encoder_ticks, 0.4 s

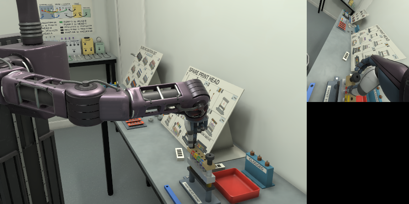R joints 85 7 -87 55 117 -69 -64, 540 98 156, 1 2 -100, -26 96 1, 41, tips 14 9 105, 20 63 105, 5 63 105, -8 34 55, -18 33 50. Torso joints 717. Base. Camera 802 -675 559, -42 84 -33, 90 44 -3
3012,2123,1058,2669,3383,1261,1318,41,14,9,105,20,63,105,5,63,105,-8,34,55,-18,33,50,717,0,0,2048

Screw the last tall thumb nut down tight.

3011,2116,1059,2657,3383,1258,1315,35,13,15,105,20,63,105,5,64,105,-8,34,55,-18,33,49,717,0,0,2048
